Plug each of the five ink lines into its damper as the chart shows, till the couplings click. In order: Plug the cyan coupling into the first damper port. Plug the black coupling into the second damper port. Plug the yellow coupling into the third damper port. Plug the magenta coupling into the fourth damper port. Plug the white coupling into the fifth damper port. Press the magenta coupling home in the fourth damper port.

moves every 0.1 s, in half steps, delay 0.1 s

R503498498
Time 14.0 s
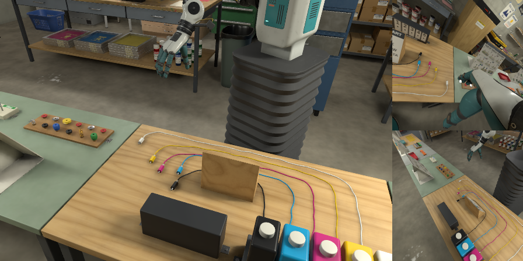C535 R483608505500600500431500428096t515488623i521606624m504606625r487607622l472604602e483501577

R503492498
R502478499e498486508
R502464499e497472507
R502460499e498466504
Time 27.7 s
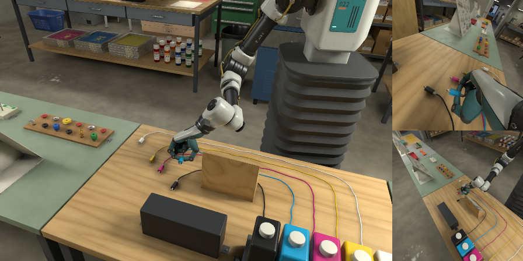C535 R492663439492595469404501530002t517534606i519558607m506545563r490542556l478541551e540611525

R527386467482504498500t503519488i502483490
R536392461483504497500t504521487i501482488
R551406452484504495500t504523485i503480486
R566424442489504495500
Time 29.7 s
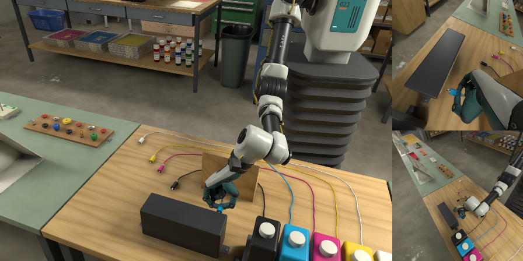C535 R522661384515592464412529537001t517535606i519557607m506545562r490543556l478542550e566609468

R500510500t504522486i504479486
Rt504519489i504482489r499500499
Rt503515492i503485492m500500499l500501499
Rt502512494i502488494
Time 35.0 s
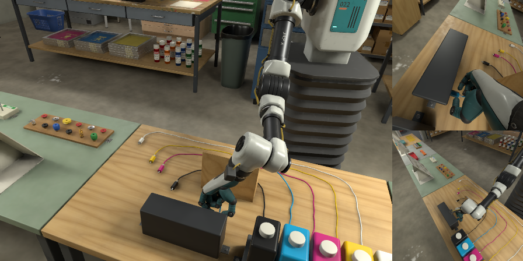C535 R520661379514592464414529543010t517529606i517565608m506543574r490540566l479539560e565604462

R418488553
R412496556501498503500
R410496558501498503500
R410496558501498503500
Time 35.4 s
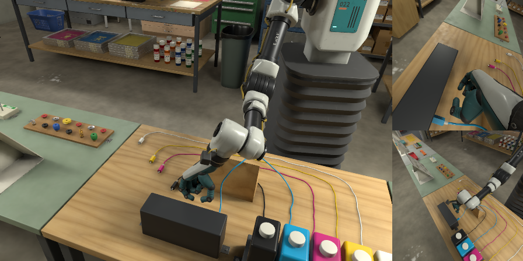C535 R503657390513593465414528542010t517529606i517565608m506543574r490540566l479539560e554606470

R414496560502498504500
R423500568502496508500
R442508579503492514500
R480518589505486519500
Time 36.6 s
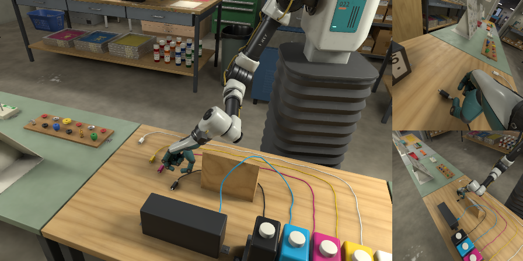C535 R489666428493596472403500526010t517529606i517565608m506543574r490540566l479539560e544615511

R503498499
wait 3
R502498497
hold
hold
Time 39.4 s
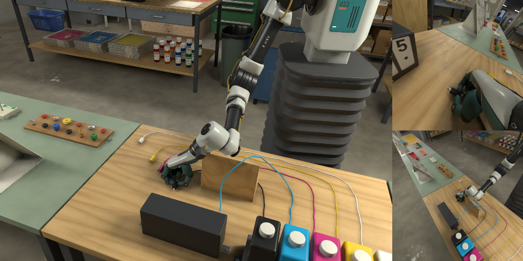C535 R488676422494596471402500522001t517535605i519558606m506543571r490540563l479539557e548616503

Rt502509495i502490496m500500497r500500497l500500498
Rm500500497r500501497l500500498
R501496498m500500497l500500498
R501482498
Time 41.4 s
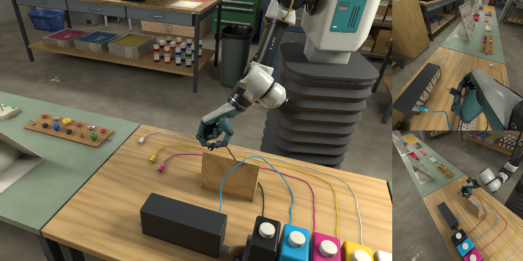C535 R515627411498587451407516533001t518535606i518558607m507545563r490543556l478542551e559618492

R476550410508498479500t502515491i503486492
R476572436509500482500t502518489i503484490
R485590463510502487500t503520487i504482488l501499501
R493598484509502494500t504522486i505480487m500500501r500500501
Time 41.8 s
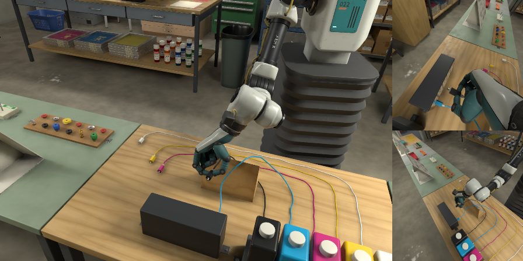C535 R514638390513590457410528533002t518535606i518558607m507545562r489543555l477543550e557611476

R498596496509502496500t504524484i504478485
R499580502
R498560499503502499500
R498544496
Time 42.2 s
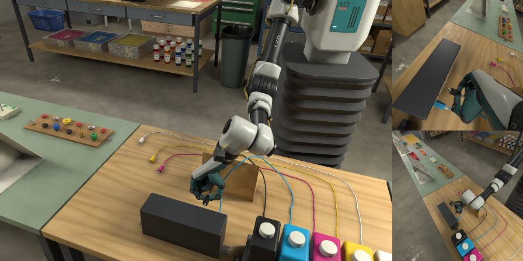C535 R513656388516592463411530536001t517535605i519557607m507545563r490543556l478542551e559609472

R499532494t504522486i504480486
R499516497t505524484i505478484
Rt504521487i504481488m500500499r500500499
R501496503t503517490i503485491m500500498r500501498l500501499
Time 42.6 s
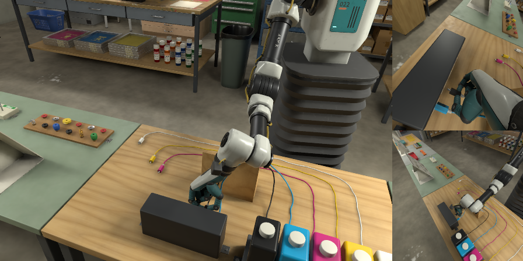C535 R512665387516592464412530536001t517535606i519558607m507545563r490543556l478542551e560608470

Rt502512493i502489494
Rt502511494i502490495r500500499
Rm500500501
hold
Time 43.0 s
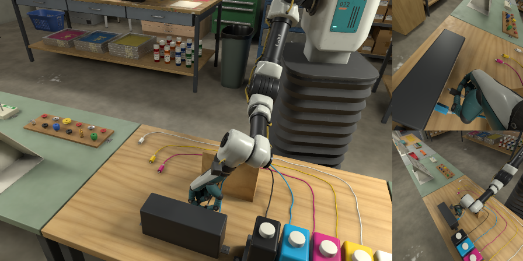C535 R512665387516592463412530536002t517535606i518558608m507545561r490544554l478543550e560608470

hold
hold
R501496498496492502500
R500496496493486503500r500500501l501499501
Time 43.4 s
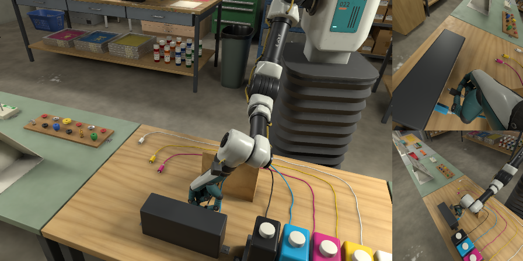C535 R512665387516592463411530536002t517534606i519558608m507545562r490543555l478543550e560608470

R500496493
R501496491497496501500
R503496488
R503496488
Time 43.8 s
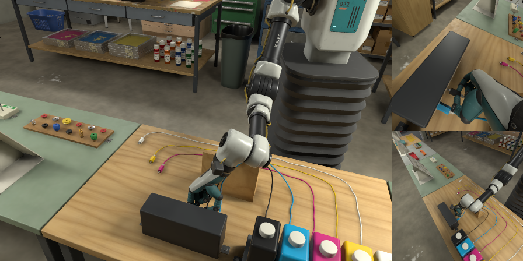C535 R511665385517591462409529529002t518535606i519558608m507545562r490543556l478542551e559608470

R502494485t502513493i502488493m500500501
R501492484t503516492i503486492
R498492480t504518490i504484490
R498492477t504520488i504482488
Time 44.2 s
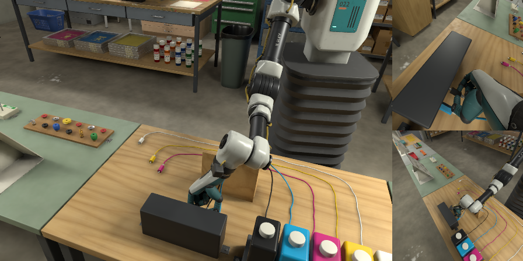C535 R511665384517591462409529530002t517535605i518558607m507545563r490543556l478542551e559607468

R499492476t505522486i505480486
R499490476t505524485i505478485
Rt504523485i505478484
Ri505477484
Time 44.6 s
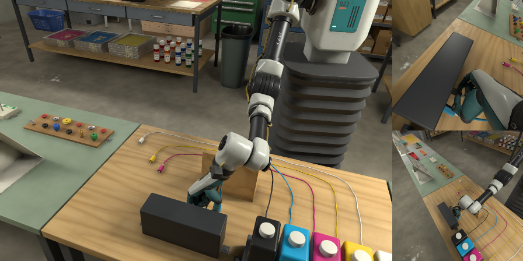C535 R511665382517591462409529530001t517536605i518558607m507545563r490543556l478542551e559605466

Rt504522486
hold
hold
R503494495t503512494i503487493
R503494502500500500500t501500500i500499500
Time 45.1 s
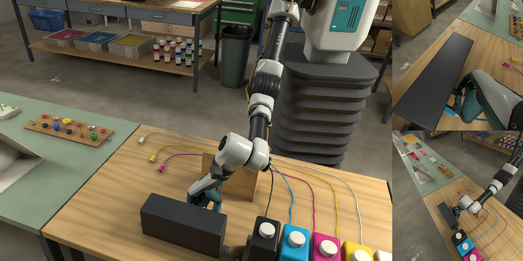C535 R511665382517591462409529530000t516536605i518558607m507545563r490543556l478542551e559605466

R503496502t500498500i500501500
Rt500496501i500503500
Rt500494500i500505499m500499503r500499502l500499501
R503496502t500494501i499505499m500499506r500496504l501498505
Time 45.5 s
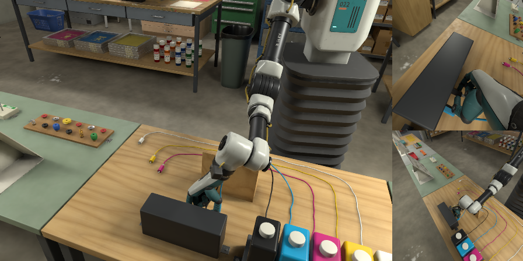C535 R511665382517591462409530530004t516534605i518561608m507545563r490543556l478542551e559606467

Rt501494501r500499505l500499504
R502488504i500501500m500500506r500499503l501498504
R504470505t501497501m500499505r500501504l500499504
R487458513501500503500t501501500m500499505l501499504
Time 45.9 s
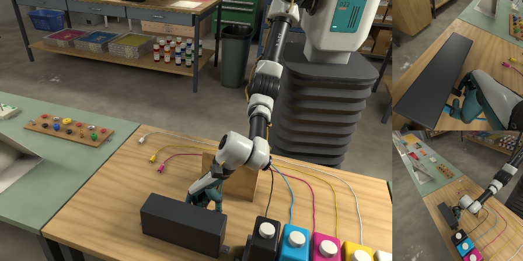C535 R511664382517591462409530530013t517527606i518566607m507544570r490541561l478539556e559606467

R460458527t500503500r500501503
R433470543501498506500r500500502
R418484557503498507500
R420498573504498509500r500499501
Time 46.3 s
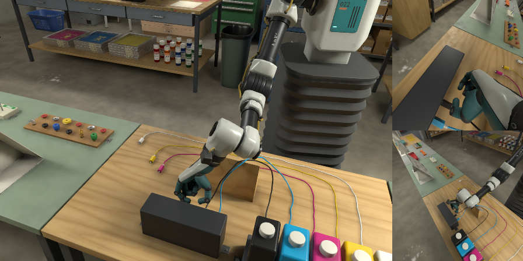C535 R501657388515592463408527530011t517529607i518565607m507543574r490541565l479539559e554607472

R432504587504498509500r500499501
R449508598503496511500
R457508605503496511500
R461510610504498512500
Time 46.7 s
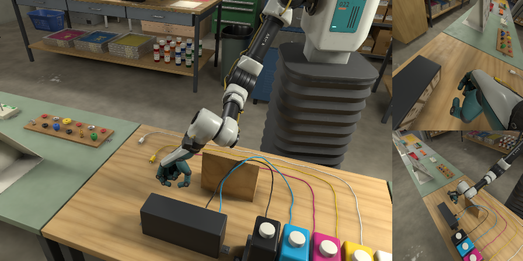C535 R488659404510593465407521529010t517529607i518565607m507543574r490540566l479539559e543610487

R463508609504498512500
R462510608504498509500
R463510606504496509500
R462512608504496509500
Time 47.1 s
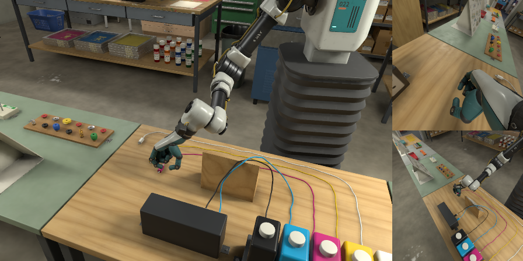C535 R479662429502595468405512528010t517529607i518565607m507543574r490540566l479539559e533609510

R463512606504498512500
R464510600503498511500
R468508591504498509500
R473506575503498507500
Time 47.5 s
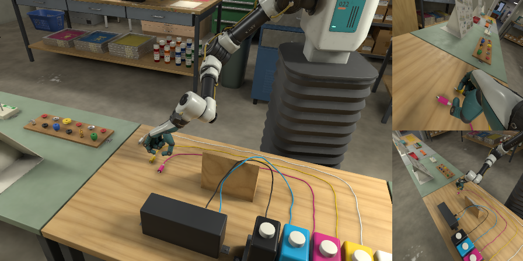C535 R470665450496595470403504526010t517529607i518565607m507543574r490540566l479539559e523598530

R482504552503498507500
R490502531
hold
hold
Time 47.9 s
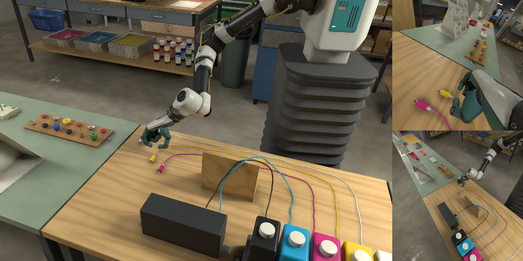C535 R467666460493595471403500525010t517529607i518565607m507543574r490540566l479539559e518589539

hold
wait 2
R502498497
hold
hold
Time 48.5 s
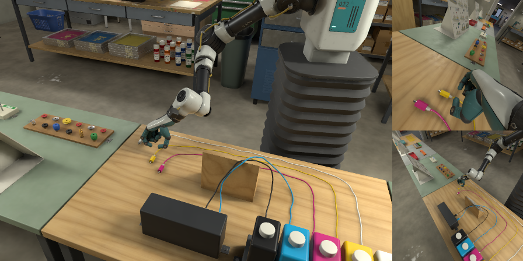C535 R466666460493596471403500525010t517529607i518565607m507543574r490540566l479539559e518589539

hold
R497510489
R494524480
R495534474
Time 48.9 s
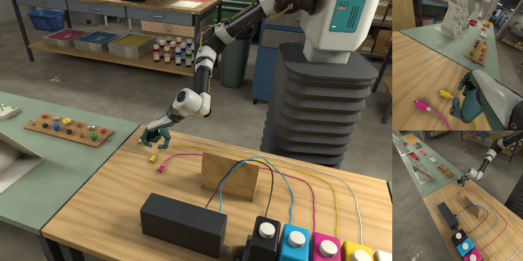C535 R466667459493596471403500524010t517529607i518565607m507543574r490540566l479539559e519590538

R497536475
R499530483
R501522491
R501510498
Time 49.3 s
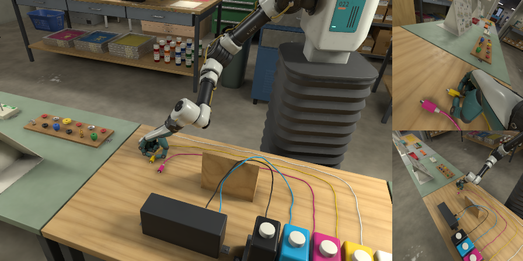C535 R465674455493596471403500525010t517529607i518565607m507543574r490540566l479539559e526600531

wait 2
Ri500499500
hold
Rt500504500i500496500
Ri500496500
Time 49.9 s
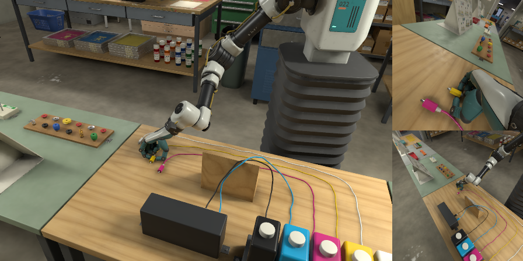C535 R465676454493596471403500524009t518530606i518565607m507543574r490540566l479539559e527602530

Ri500496500
Rt500502500i501495500
Rt500501499i501497499
Rt501511494i502489493m500500498r500500498l500501498
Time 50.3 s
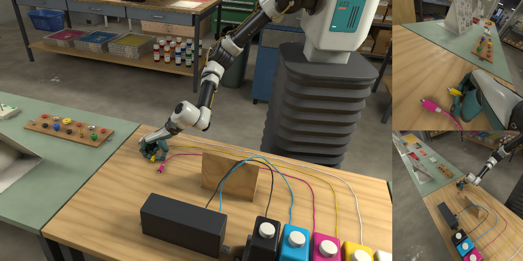C535 R465676454493596471403500525004t518533606i518561608m507543574r490540566l479539559e527602530

Rt502520488i504482487m500500497r500500497
Rt502517491i503485491m500500497l501500497
Rt501514494i502488496m500500497r500500497l501501498
Rt501510496i501492498m500500497r500500497l501501498
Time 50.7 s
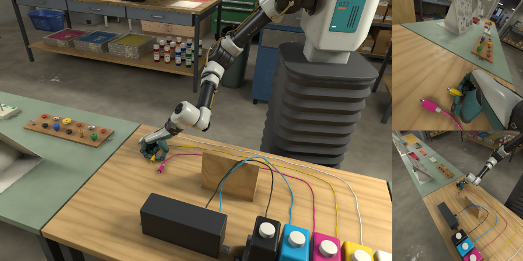C535 R465676454493596471403500525001t518534605i519558605m507543571r490540563l479539557e527602530

Rm500500497l500500498
Rt501511494i502490495m500500497r500500497l500500498
Ri502491496m500500497l500500498
Rt501510494m500500497r500501497l500501498
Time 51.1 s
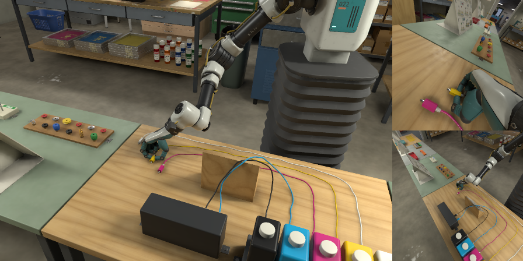C535 R465676454493596471403500525001t518534606i518558607m507543568r490540560l479540554e527602530

R502488497t502512493i502490495m500500497l500501498
R503470495t501511494
R509450482499502497500i501491496m500501498r499501499l500501499
R518436464499502494500l500501499
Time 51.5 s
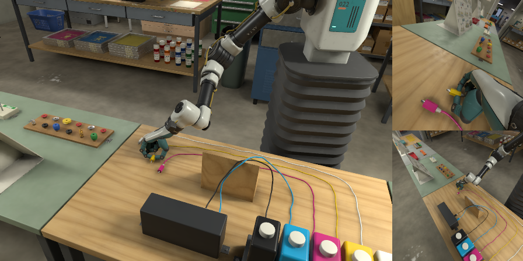C535 R465674454493595471403500525001t518534606i520558606m507543564r490541557l479541552e526600531

R532442437498504492500i500490495m500501499r500501499
R541462415497506489500t502512493r500501499
R549482401498508485500t503514492i502488494
R552490393496506483500t503510494i502492496r500501499
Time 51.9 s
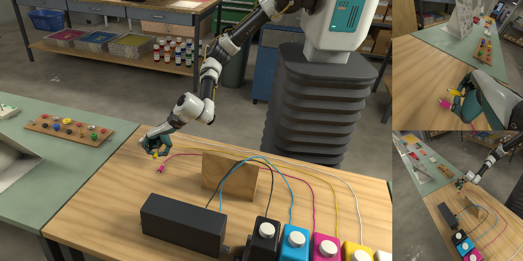C535 R470664443497595470404505528002t517534606i518558606m507545563r490542556l478542551e525600525

R552494393497506486500t502510494
R550496397497506486500
R548494398497508486500
R548494398495508485500
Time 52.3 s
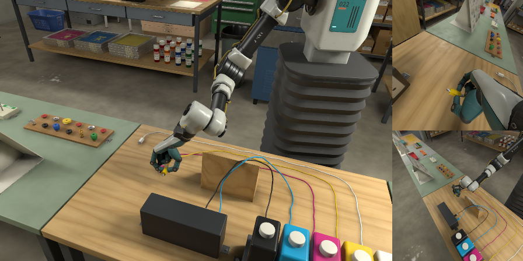C535 R481663422506594468407517532002t518534606i520558606m507545563r490543555l478542551e536610504

R551496402497506486500
R551498409497506489500
R553500422496504491500
R551504440
